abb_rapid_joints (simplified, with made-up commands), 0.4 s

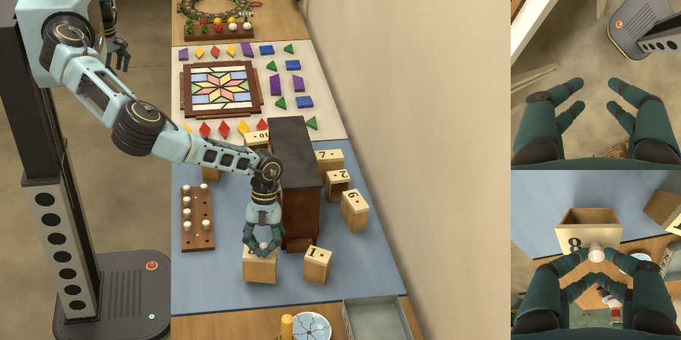R joints 65 56 -93 65 71 -69 30, 487 -494 135, -6 -28 -96, 97 -24 1, 14, tips 19 -14 131, 19 16 131, -19 6 127, -19 -6 127. L joints 10 115 -97 131 0 -12 132, 91 422 136, 7 -7 -99, -72 -70 0, 30, tips 19 23 131, 19 -23 131, -19 -23 131, -19 23 131. Torso joints 898. Base. Camera 344 -1480 1215, 10 76 -64, 99 -13 0
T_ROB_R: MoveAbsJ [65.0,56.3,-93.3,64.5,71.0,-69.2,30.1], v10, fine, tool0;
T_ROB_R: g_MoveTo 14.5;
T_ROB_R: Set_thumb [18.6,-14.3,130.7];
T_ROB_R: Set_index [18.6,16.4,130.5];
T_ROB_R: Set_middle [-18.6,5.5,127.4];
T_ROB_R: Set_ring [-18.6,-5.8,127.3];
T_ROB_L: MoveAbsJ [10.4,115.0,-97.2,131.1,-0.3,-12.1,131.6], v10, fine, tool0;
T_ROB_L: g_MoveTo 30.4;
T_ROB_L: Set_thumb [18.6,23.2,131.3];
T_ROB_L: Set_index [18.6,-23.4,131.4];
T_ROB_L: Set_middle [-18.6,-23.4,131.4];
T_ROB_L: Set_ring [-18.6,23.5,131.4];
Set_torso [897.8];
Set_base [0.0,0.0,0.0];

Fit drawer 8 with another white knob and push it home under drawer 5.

T_ROB_R: MoveAbsJ [65.5,56.8,-93.1,65.4,71.0,-70.1,30.1], v20, fine, tool0;
T_ROB_R: g_MoveTo 0.0;
T_ROB_R: Set_thumb [18.6,-3.8,126.7];
T_ROB_R: Set_index [18.6,-1.0,123.1];
T_ROB_R: Set_middle [-18.6,0.1,124.4];
T_ROB_R: Set_ring [-18.6,0.1,124.3];
T_ROB_L: MoveAbsJ [10.4,114.9,-97.2,131.0,-0.3,-12.1,131.6], v10, fine, tool0;
T_ROB_L: g_MoveTo 30.6;
T_ROB_L: Set_thumb [18.6,23.1,131.3];
T_ROB_L: Set_index [18.6,-23.7,131.4];
T_ROB_L: Set_middle [-18.6,-23.7,131.4];
T_ROB_L: Set_ring [-18.6,23.8,131.4];
Set_base [-0.1,0.0,0.0];
